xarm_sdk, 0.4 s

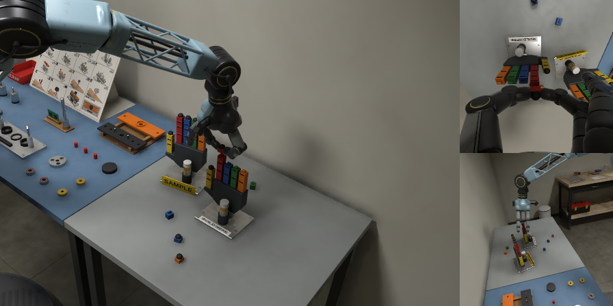R 792 -110 226, 13 12 -98, -51 86 4, 14, tips 0 -21 157, 30 94 176, 0 16 160, -30 97 176. Base. Camera 399 -1164 1022, 30 76 -58, 94 -32 7
arm.set_servo_cartesian([792.0, -110.3, 225.7, 177.5, 10.0, -149.7])
arm.set_gripper_position(78)
arm.move_thumb(0.0, -21.1, 157.2)
arm.move_index(30.3, 94.4, 175.8)
arm.move_middle(0.0, 16.2, 159.7)
arm.move_ring(-30.3, 97.1, 175.8)
base.move(0.0, 0.0, 0.0)

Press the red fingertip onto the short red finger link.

arm.set_servo_cartesian([792.5, -111.0, 223.3, 177.6, 10.2, -149.7])
arm.set_gripper_position(2)
arm.move_thumb(0.0, -7.4, 150.0)
arm.move_index(30.3, 94.5, 175.7)
arm.move_middle(0.0, -6.5, 145.4)
arm.move_ring(-30.3, 96.5, 176.1)
base.move(0.1, 0.0, 0.0)
